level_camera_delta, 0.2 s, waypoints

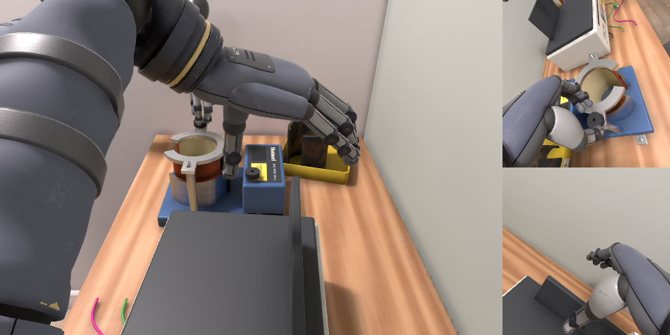R 35 201 340, 21 97 15, 97 -23 11, 96, tips 15 -12 123, 21 106 124, 4 106 125, -13 107 122, -28 104 102. L -110 345 758, 0 100 0, -29 0 96, 34, tips 23 -22 124, 23 -72 126, 6 -70 125, -10 -41 58, -22 -41 52. Base. Camera 517, 0 54 84, 100 0 0

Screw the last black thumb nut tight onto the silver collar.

R500500500 L512490486500483500507t494504500i500497499m501496500r500501506l501502505 B500500500
